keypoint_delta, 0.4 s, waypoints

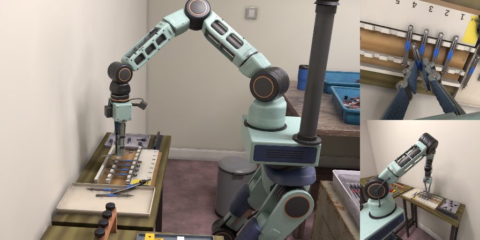R -196 585 1341, -2 100 -1, 42 0 -91, 13. Base. Camera 1471, 1 33 94, 100 -4 0

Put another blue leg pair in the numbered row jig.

R537516567515500499488499503 B500500500
